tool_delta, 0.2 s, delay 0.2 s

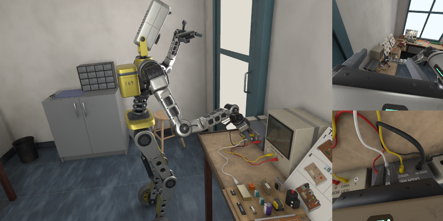R 407 610 1020, 49 87 4, -8 0 100, 12. L 166 79 1422, 36 12 -92, -93 16 -34, 110. Base. Camera 666, -3 37 93, 100 9 0

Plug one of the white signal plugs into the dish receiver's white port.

R488500506500500500488 L500500500 B500500500
